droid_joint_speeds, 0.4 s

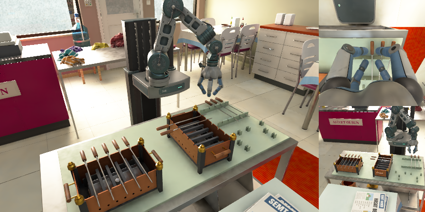R joints 24 -90 8 130 0 42 20, 333 193 104, 0 -1 -100, 71 71 0, 35, tips 0 -27 157, 27 0 158, 0 27 157, -27 0 157. Torso joints 571. Base. Camera 1155 -561 623, -78 40 -49, 48 88 -3

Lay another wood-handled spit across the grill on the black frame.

[-0.01, 0.00, 0.03, 0.01, 0.00, -0.04, 0.01, 0.78, 0.000, 0.000, 0.000, 0.000, 0.000, 0.000, 0.000, 0.000, 0.000, 0.000, 0.000, 0.000, 0.000, 0.000, 0.000, 0.000]
